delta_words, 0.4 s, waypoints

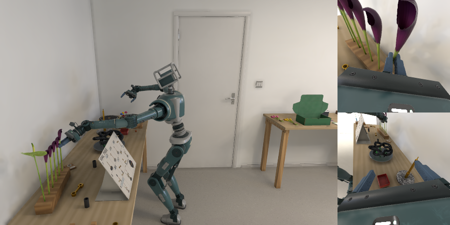R -439 507 2278, -39 34 -86, -89 -37 26, 110. L -698 597 1315, -64 42 -64, -71 -3 70, 7. Base. Camera 837, 0 28 96, 100 0 0

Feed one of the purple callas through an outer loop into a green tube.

R right 0 L right 7 up 57 away 53 tipnear 1 cw 4 tipright 1 open 1 B500500500
